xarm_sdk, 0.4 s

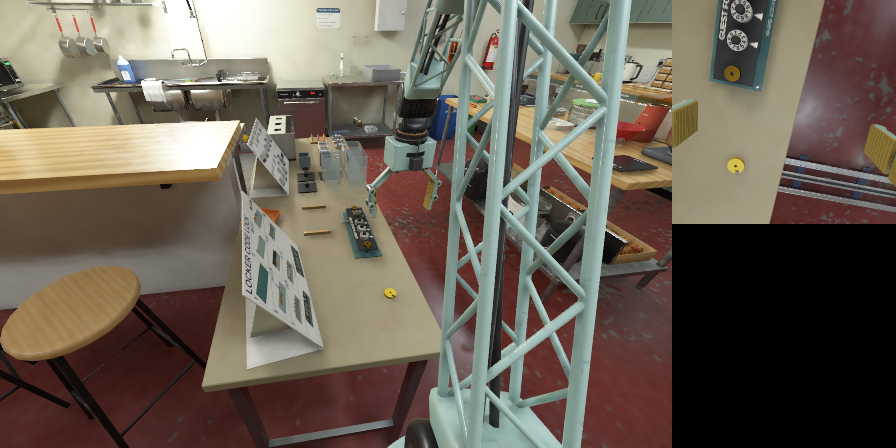R 588 -397 187, -2 -1 -100, -31 -95 1, 176. Base. Head -31 36. Camera 55 165 680, 69 -41 -59, -51 -86 0
arm.set_servo_cartesian([587.9, -397.2, 186.7, 179.3, 1.0, -18.2])
arm.set_gripper_position(850)
base.move(0.0, 0.0, 0.0)
head.move(-30.8, 36.0)

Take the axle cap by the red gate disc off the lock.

arm.set_servo_cartesian([673.5, -356.3, 175.2, 180.1, 0.0, -21.7])
base.move(-0.1, -0.1, 0.0)
